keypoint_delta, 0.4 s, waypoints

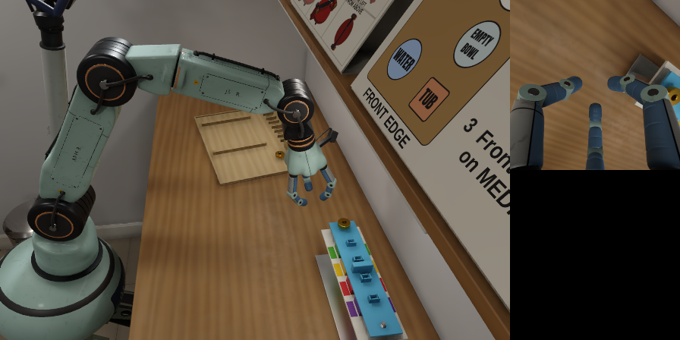R 135 627 707, 23 97 2, 14 -2 -99, 38, tips 0 -27 147, 23 13 147, -23 14 146. Base. Camera 756, 0 62 79, 100 0 0

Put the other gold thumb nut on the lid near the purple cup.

R476520615444509481513500519t500500500i500500500m500500500
